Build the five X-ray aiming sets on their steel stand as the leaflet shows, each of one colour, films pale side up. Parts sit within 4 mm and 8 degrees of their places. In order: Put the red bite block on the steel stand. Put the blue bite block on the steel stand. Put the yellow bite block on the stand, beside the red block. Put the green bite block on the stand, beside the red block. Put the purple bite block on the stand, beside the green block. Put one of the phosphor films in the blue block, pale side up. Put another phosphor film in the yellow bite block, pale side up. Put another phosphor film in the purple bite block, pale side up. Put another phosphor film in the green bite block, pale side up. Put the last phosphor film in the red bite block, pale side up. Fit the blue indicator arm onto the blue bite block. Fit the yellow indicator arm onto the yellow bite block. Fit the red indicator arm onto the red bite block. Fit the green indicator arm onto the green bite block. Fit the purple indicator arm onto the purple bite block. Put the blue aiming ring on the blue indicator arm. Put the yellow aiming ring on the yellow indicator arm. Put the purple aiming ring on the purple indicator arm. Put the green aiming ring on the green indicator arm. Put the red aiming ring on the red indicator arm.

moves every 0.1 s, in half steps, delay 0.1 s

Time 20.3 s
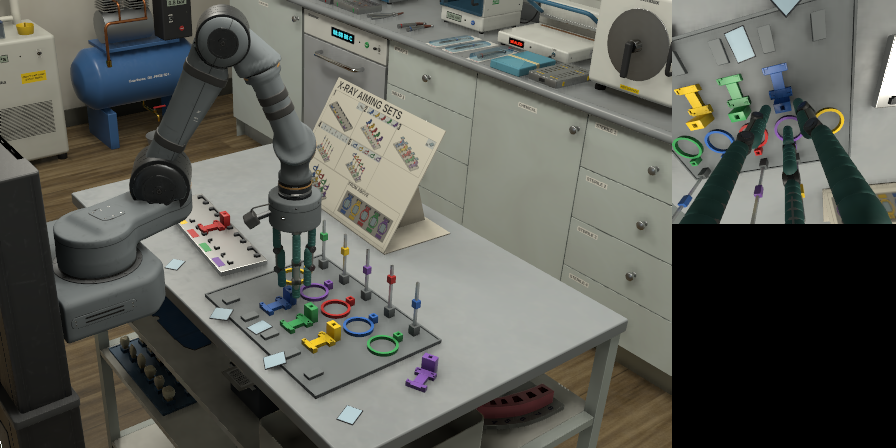C528 R484727615500600500409500540042e455602613

R500508500
R500506498
hold
hold
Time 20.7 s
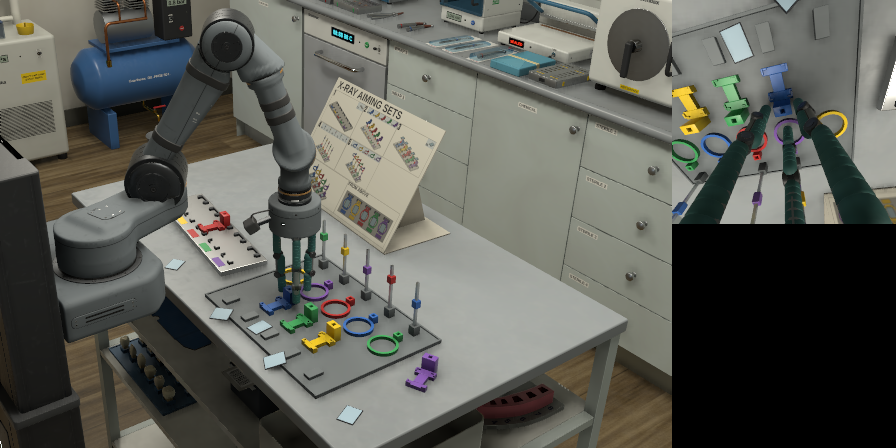C528 R484729615500600500409500540042e456603613

R500500500500500500486
hold
hold
hold
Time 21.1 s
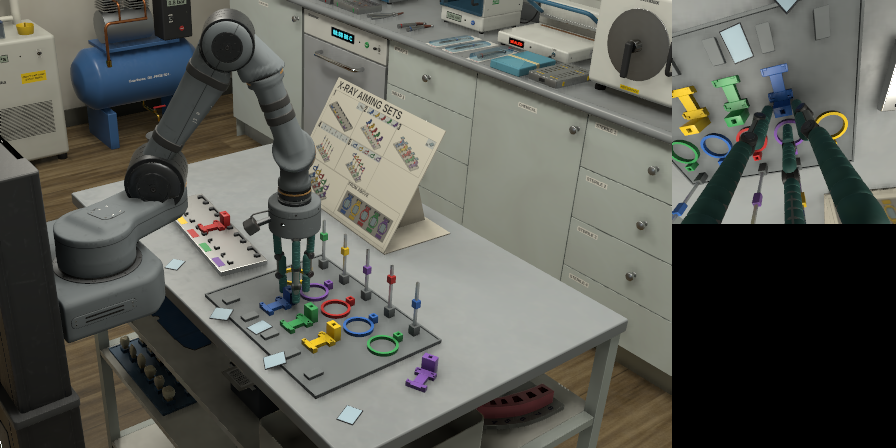C528 R484729615500600500409500540033e456603613

hold
hold
R496476514500500500490
R488454531500502500490
